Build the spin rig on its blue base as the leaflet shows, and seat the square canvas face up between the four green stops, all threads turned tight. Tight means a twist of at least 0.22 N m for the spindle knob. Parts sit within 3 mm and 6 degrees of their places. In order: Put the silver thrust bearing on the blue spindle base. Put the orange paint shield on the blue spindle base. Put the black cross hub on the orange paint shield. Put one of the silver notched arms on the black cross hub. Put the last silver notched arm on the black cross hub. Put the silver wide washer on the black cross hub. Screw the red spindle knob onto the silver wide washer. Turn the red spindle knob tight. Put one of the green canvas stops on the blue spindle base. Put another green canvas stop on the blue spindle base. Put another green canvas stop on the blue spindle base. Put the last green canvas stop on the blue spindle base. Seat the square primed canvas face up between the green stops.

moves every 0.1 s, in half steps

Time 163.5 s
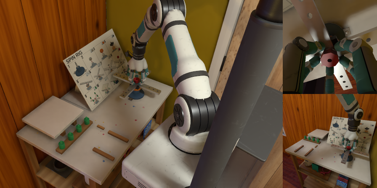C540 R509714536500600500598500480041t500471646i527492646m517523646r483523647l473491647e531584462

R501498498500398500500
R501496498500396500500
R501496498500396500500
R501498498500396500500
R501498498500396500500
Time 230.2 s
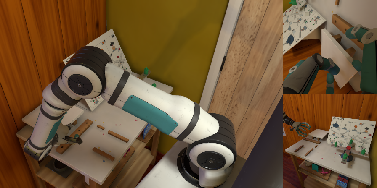C540 R434710441513550586414549485074t500516623i557482647m535548647r465549647l443482647e478589377

R461510484507472449500
R459510484507472449500t500500501
R458510486508474448500
R457510485506476445500t500499502
R456512487506478445500
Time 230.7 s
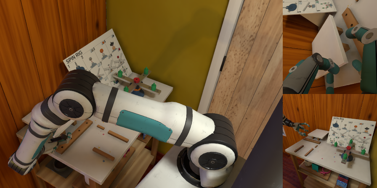C540 R424712437513539591448581473074t500516624i557482647m535548647r465549647l443482647e472603372

R456510487506478447500t500499502
R461510491506482451500t500500501
R466510495506484460500t500501498
R472514501503488467500t500501497
R480516508502490475500
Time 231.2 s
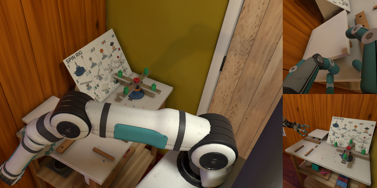C540 R413716435513529595490595472074t500516624i557482647m535548647r465549647l443482647e469618370

R494520517
R503522522501498496500
R505514517
R504504508
hold
Rt500500501
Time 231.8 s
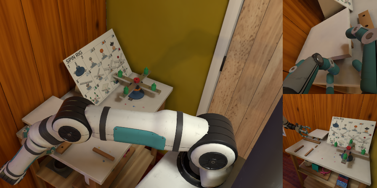C540 R412720439513527595496596473074t500516623i557482647m535548647r465549647l443482647e469624371

hold
Rt500499502
R504498501
R503498503t500499502
Rt500500501
R504498501t500501498
Rt500501497
hold
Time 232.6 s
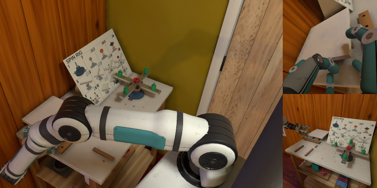C540 R412720439513528595496596473074t500516624i557482647m535548647r465549647l443482647e469624372

R506496506
R510496520
R511498529
R510498533
R508498532
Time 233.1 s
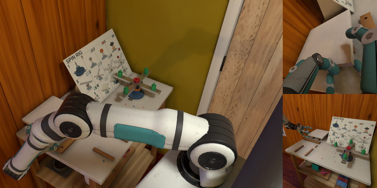C540 R414720445513528595496596473074t500516623i557482647m535548647r465549647l443482647e469623375

R507496534t500500501
R507496530
R505498527t500499502
R506498519
Rt500499502
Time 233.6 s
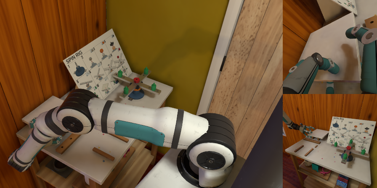C540 R415720452513528595496596473074t500515625i557482647m535548647r465549647l443482647e470623379

Rt500500501
Rt500501498
Rt500501497
Rm493490500r507490500
hold
Rr507490500
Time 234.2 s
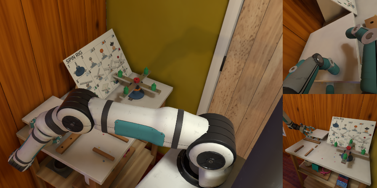C540 R415720452513528595496596473063t500516623i557482647m529542647r470541647l443482647e470623379

Rr506491500
Rt500500497m499497500r506490499
Rt500500498r506490499
hold
Rt500502496m500498500r503492499
Rt500503494m501498500
Rt500505493r502493499
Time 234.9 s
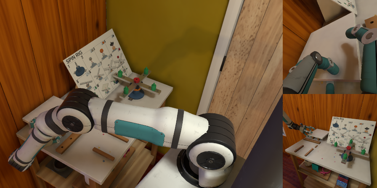C540 R415720452513528595496596472058t500515621i557482647m528540647r473538648l443482647e470623379

hold
hold
hold
R506472500502498501500t500500501
R512448496t500500499
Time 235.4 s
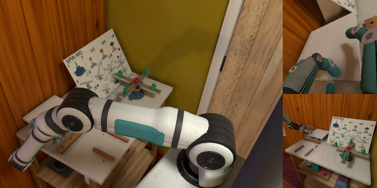C540 R415718452512528595497596472060t500516619i557482647m528542647r474539648l443482647e470621379

R528432486t500500497m501496500
R545432475t500502496
R558434467t500504493
R570440463t500507490m500496500
R579446466
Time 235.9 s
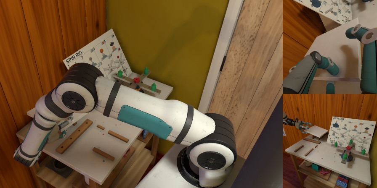C540 R427702446511528595496596472059t500514619i557482647m529542647r474539648l443482647e474598376

R585450470
R590454478
R593460488
R596466504
R595474520
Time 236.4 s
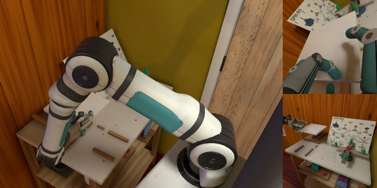C540 R450691441511528595496596472061t500518614i557482647m529542647r474539648l443482647e483580374

R591482538
R586488551
R578494563
R568498572
R561500580
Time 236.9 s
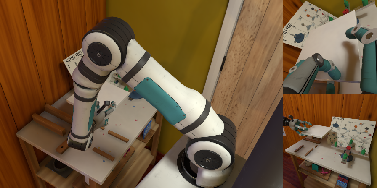C540 R471689456512528595496596472061t500518614i557482647m529542647r474539648l443482647e491573386

R555500585
R553500584
R553500584502500501500
R557500581504500499500
R559502580
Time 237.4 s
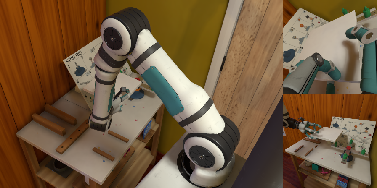C540 R485689478512527596497596473062t500518614i557482647m529542647r474539648l443482647e499574403

R562502579504500499500
R564502577
R564502577504500501500
R564502577506500502500
R563502575504500499500
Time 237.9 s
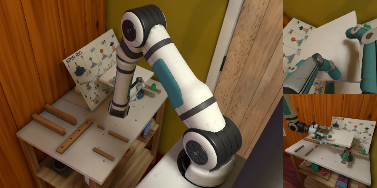C540 R501690500512524596496597476061t500518614i557482647m529542647r474539648l443482647e511577418

R560504572504500499500
R550506562504500499500
R540510548
R524516528
R513520511
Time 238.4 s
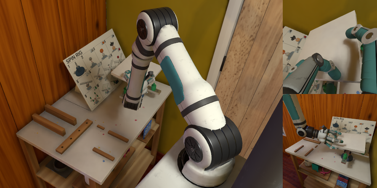C540 R513693515513522597497598478061t500518614i557482647m529541647r474539648l443482647e520582428

R504516501
hold
R501498498502500501500
hold
hold
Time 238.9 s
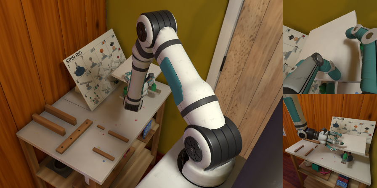C540 R513696515512522597497598479061t500518613i557482647m529541647r474539648l443482647e520584429

R501494498496500501500
R499492497492498499500
R496490499490498499500
R496492501489498500500
R498500499
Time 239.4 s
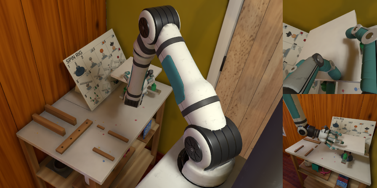C540 R512695515511530595498596471061t500518614i557482647m529541647r474539648l443482647e521580427

R501510498497500501500
R501518498
R500518500
R503516499
R503516499
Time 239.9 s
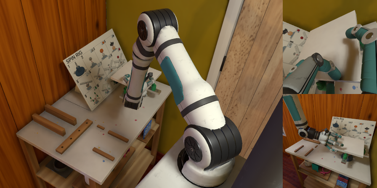C540 R512700515511530595497595470061t500518613i557482647m529541647r474539648l443482647e520583429

R501516498
R501516498
R501508498
hold
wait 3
R501498498
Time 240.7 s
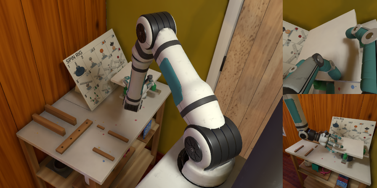C540 R512702515511530595497595470061t500518614i557482647m529541647r474539648l443482647e519586430

hold
hold
R501500496t500491516m508511500r492510500
Rt500486520m509512500r491510500
Rt500482522m509512500r490510500
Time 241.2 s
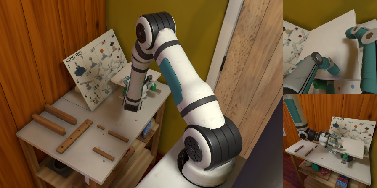C540 R512703515511530595497595470068t500512626i557482647m535548648r469544648l443482647e519586430

Rt500494508m503505499r493508498
Rt500504499m499499499r497503499
Rt500508495m498497499r500501499
Rt500505497
Rt500502500
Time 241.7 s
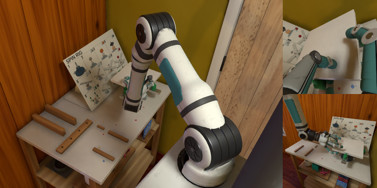C540 R512703515511530595497595470074t500510631i557482647m537551646r464550647l443482647e519586430

Rt500500501r500499500
hold
hold
Rt500502497
R501498496t500501497
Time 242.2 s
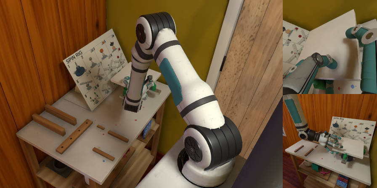C540 R512703515511530595497595470074t500511631i557482647m536550646r463550647l443482647e519586430

R499498478t500501497
R497498461t500501497
R494496449
R493496447
R494496449
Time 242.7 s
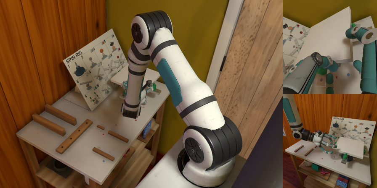C540 R511702504511530595497595470075t500512627i557482647m536550646r463550647l443482647e516584427

R496494452
R497484459
R498474463t500500501
R497466465
R498462463t500500501
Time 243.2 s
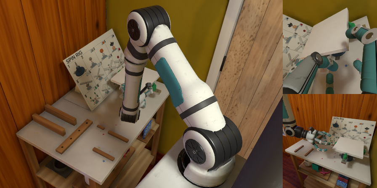C540 R510697493511530595497595470075t500512628i557482647m536550646r463550647l443482647e513578421

R498460463t500499501
R497460465t500499502
R496464469
R498470474t500501498
R499482485
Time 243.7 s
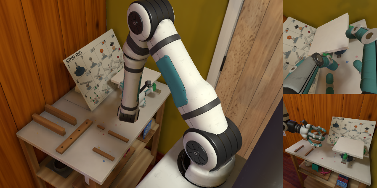C540 R509688485511530595497595470075t500512629i557482647m536550646r463550647l443482647e513569412

R502494494498500499500
Rt500500499
R502498501500500500500t500500499
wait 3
Rt500500501
hold
Rt500500501
Rt500499501
Rt500499502
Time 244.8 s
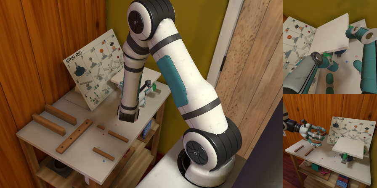C540 R508688485511530595498595470075t500512628i557482647m536550646r463550647l443482647e514568412

Rt500499502
hold
Rt500501498
Rt500501497
hold
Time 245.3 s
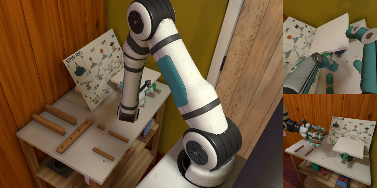C540 R508688485511530595498595470075t500512627i557482647m536550646r463550647l443482647e514568412

hold
hold
hold
hold
hold
Rt500500501
hold
Rt500500501
Rt500500501
Rt500499502
Rt500499502
hold
Rt500501498
Rt500501497
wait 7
Rt500500501
hold
Rt500500502
Rt500499502
Rt500499502
hold
Rt500501498
hold
Rt500501497
hold
hold
hold
hold
hold
Rt500500501
hold
Rt500500501
Rt500499501
Rt500499502
Rt500499502
Rt500500501
Rt500501498
Rt500501497
hold
hold
hold
hold
hold
hold
Rt500500501
hold
hold
Rt500500501
Rt500499502
Rt500499502
hold
Rt500501498
hold
Rt500501497
hold
hold
hold
hold
hold
Rt500500501
hold
Rt500499501
Rt500499501
Rt500499502
hold
hold
Rt500501498
hold
Rt500501498
Rt500500499
hold
hold
hold
hold
hold
Rt500500501
hold
Rt500500502
Rt500499502
Rt500499502
hold
Rt500501498
hold
Rt500501497
hold
hold
hold
hold
hold
Rt500500501
hold
Rt500500501
Rt500499501
Rt500499502
Rt500499502
Rt500500501
Rt500501498
hold
Rt500501497
hold
hold
hold
hold
Rt500500501
hold
hold
Rt500499501
Rt500499502
hold
Rt500499502
hold
Rt500501498
hold
Rt500501497
hold
hold
hold
hold
hold
Rt500500501
hold
Rt500500501
Rt500500501
Rt500499502
Rt500499502
hold
Rt500501498
hold
Rt500501497
done
